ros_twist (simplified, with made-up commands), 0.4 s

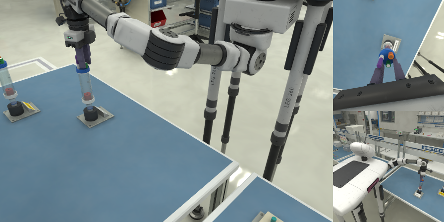R 539 -468 246, 1 1 -100, -96 -28 -1, 26. Base. Camera 1116 260 642, -69 -46 -56, -56 83 1

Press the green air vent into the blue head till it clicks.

twist: {linear: {x: -0.007, y: 0.031, z: 0.106}, angular: {x: 0.00, y: 0.00, z: 0.00}}
gripper: {position: 0.050}
cmd_vel: {linear: {x: 0.000, y: 0.000}, angular: {z: 0.000}}
